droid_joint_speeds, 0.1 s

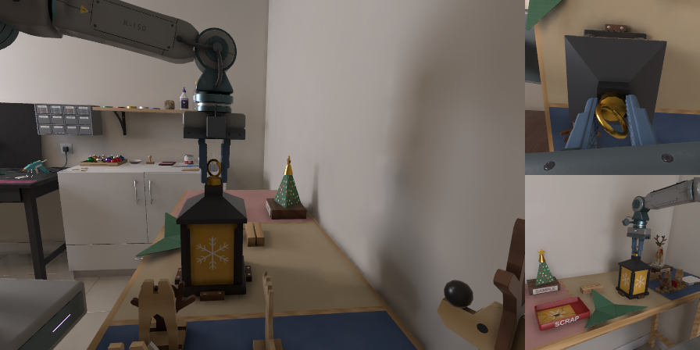R joints -41 11 -25 91 5 79 -89, 487 155 217, -1 -1 -100, 97 26 -1, 27. Torso joints 404. Camera 579 -365 327, 0 98 -20, 100 0 3

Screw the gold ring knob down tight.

[-0.07, -0.01, -0.08, 0.03, 0.02, -0.02, 0.95, 1.00, 0.000]
